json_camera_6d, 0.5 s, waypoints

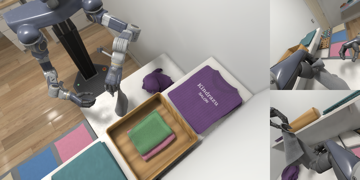R -273 45 1059, 87 -20 46, 42 79 -44, 32, tips 15 23 124, 21 71 126, 4 70 125, -13 71 122, -27 73 109. L -128 -18 905, -5 52 85, 31 -81 51, 2, tips 18 -40 123, 22 -58 125, 4 -57 125, -13 -53 120, -28 -53 109. Base. Camera 1286, 0 -37 -93
{"right": {"position": [-0.273, 0.045, 1.059], "rotation": [0.273, -0.575, -0.771, 0.420, 0.792, -0.443], "gripper": 0.032, "thumb": [0.015, 0.023, 0.124], "index": [0.021, 0.071, 0.126], "middle": [0.004, 0.070, 0.125], "ring": [-0.013, 0.071, 0.122], "little": [-0.027, 0.073, 0.109]}, "left": {"position": [-0.128, -0.018, 0.905], "rotation": [-0.950, -0.288, 0.121, 0.308, -0.806, 0.505], "gripper": 0.002, "thumb": [0.018, -0.040, 0.123], "index": [0.022, -0.058, 0.125], "middle": [0.004, -0.057, 0.125], "ring": [-0.013, -0.053, 0.120], "little": [-0.028, -0.053, 0.109]}, "base": [0.000, 0.000, 0.000]}

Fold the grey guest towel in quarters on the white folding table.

{"right": {"position": [-0.248, 0.050, 1.057], "rotation": [0.192, -0.440, -0.877, 0.347, 0.867, -0.359], "gripper": 0.033, "thumb": [0.015, 0.023, 0.124], "index": [0.021, 0.070, 0.126], "middle": [0.004, 0.070, 0.125], "ring": [-0.013, 0.071, 0.122], "little": [-0.027, 0.072, 0.109]}, "left": {"position": [-0.128, -0.014, 0.903], "rotation": [-0.892, -0.419, 0.170, 0.446, -0.754, 0.482], "gripper": 0.000, "thumb": [0.017, -0.057, 0.116], "index": [0.021, -0.047, 0.121], "middle": [0.004, -0.052, 0.123], "ring": [-0.013, -0.054, 0.121], "little": [-0.028, -0.054, 0.109]}, "base": [0.001, 0.000, 0.000]}
